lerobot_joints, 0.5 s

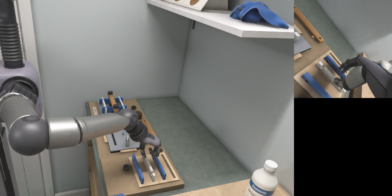R joints 139 75 33 112 73 47 -138, 504 -296 98, 0 0 -100, 100 -1 0, 21, tips 12 23 104, 20 57 105, 5 57 105, -8 34 55. Torso joints 730. Base. Camera 236 -925 679, 31 84 -45, 95 -31 9
{"j1.pos": 139.3, "j2.pos": 75.2, "j3.pos": 33.0, "j4.pos": 111.8, "j5.pos": 73.1, "j6.pos": 47.5, "j7.pos": -138.0, "grip.pos": 27, "thumb_x.pos": 12.4, "thumb_y.pos": 22.6, "thumb_z.pos": 104.1, "index_x.pos": 19.7, "index_y.pos": 56.5, "index_z.pos": 105.2, "middle_x.pos": 5.0, "middle_y.pos": 56.8, "middle_z.pos": 104.8, "ring_x.pos": -8.3, "ring_y.pos": 33.9, "ring_z.pos": 55.1, "t1.pos": 729.9, "forward.pos": 0.0, "left.pos": 0.0, "turn_left.pos": 0.0}

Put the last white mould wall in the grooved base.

{"j1.pos": 137.8, "j2.pos": 75.2, "j3.pos": 32.2, "j4.pos": 111.4, "j5.pos": 71.3, "j6.pos": 45.7, "j7.pos": -137.1, "grip.pos": 27, "thumb_x.pos": 12.6, "thumb_y.pos": 23.2, "thumb_z.pos": 103.9, "index_x.pos": 19.8, "index_y.pos": 56.6, "index_z.pos": 105.2, "middle_x.pos": 4.9, "middle_y.pos": 56.0, "middle_z.pos": 104.7, "ring_x.pos": -8.5, "ring_y.pos": 33.7, "ring_z.pos": 55.3, "t1.pos": 730.0, "forward.pos": -0.2, "left.pos": 0.1, "turn_left.pos": 0.0}
